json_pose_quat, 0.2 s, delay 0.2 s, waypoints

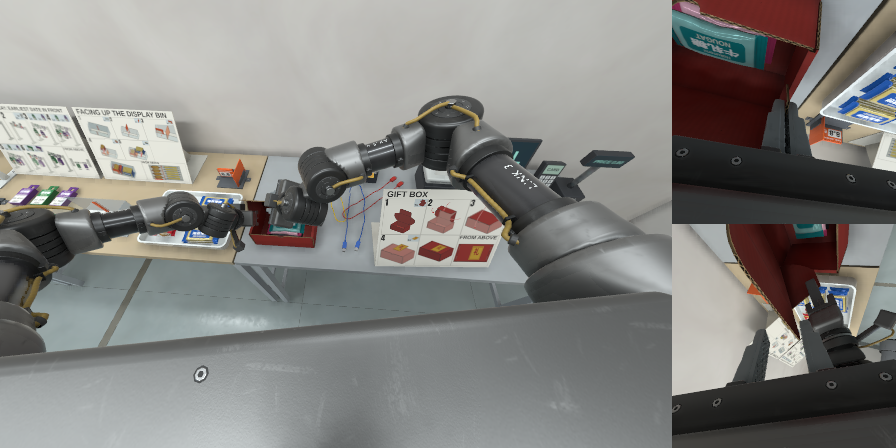R 508 135 294, 58 49 -65, -81 30 -50, 35. L 571 252 139, 57 -9 -82, 12 99 -3, 2. Base. Camera 118 -6 798, 52 -5 -86, -9 -100 0
{"right": {"position": [0.508, 0.135, 0.294], "rotation": [0.419, -0.593, 0.688, -0.004], "gripper": 0.035}, "left": {"position": [0.571, 0.252, 0.139], "rotation": [0.301, 0.052, 0.952, -0.031], "gripper": 0.002}, "base": [0.000, 0.000, 0.000]}

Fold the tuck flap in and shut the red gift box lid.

{"right": {"position": [0.533, 0.137, 0.264], "rotation": [0.479, -0.655, 0.582, 0.054]}, "left": {"position": [0.571, 0.251, 0.138], "rotation": [0.302, 0.052, 0.951, -0.033], "gripper": 0.000}, "base": [-0.001, 0.000, -0.001]}
